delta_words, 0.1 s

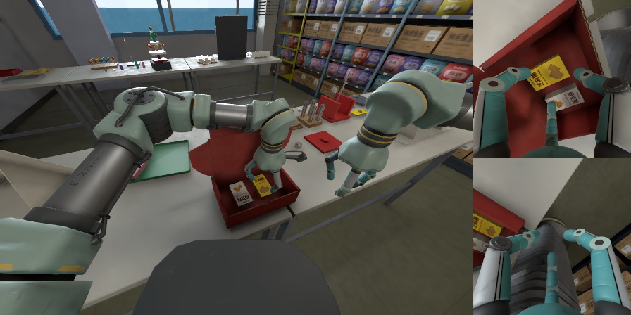R 290 352 273, 0 100 -1, 46 -1 -89, 44, tips 0 -30 146, 26 15 147, -25 15 147. L 100 422 349, 4 100 6, 37 5 -93, 77, tips 0 47 146, 40 -23 147, -40 -24 146. Base. Head 0 42. Camera 507, 0 68 73, 100 0 0

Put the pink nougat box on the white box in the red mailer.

R right 0 tipaway 0 open 1t500500500i500500500m500500500 L left 38 up 21 near 16 tipnear 1 ccw 3 open 8t500504500i504498500m496498500 B500500500
